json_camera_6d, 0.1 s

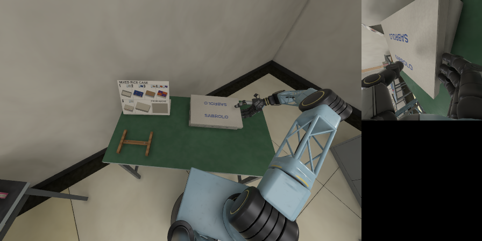R 486 -86 1129, -79 28 55, 61 48 63, 91, tips 0 -58 176, 30 57 178, 0 56 178, -30 57 178. Base. Camera 1019, 0 -55 -83
{"arm": {"position": [0.486, -0.086, 1.129], "rotation": [0.084, -0.833, 0.546, 0.612, 0.476, 0.632], "gripper": 0.091, "thumb": [0.000, -0.058, 0.176], "index": [0.030, 0.057, 0.178], "middle": [0.000, 0.056, 0.178], "ring": [-0.030, 0.057, 0.178]}, "base": [0.000, 0.000, 0.000]}

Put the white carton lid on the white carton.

{"arm": {"position": [0.476, -0.087, 1.130], "rotation": [0.084, -0.834, 0.546, 0.611, 0.476, 0.632], "gripper": 0.092, "thumb": [0.000, -0.059, 0.176], "index": [0.030, 0.057, 0.178], "middle": [0.000, 0.057, 0.178], "ring": [-0.030, 0.057, 0.178]}, "base": [0.000, 0.000, 0.000]}
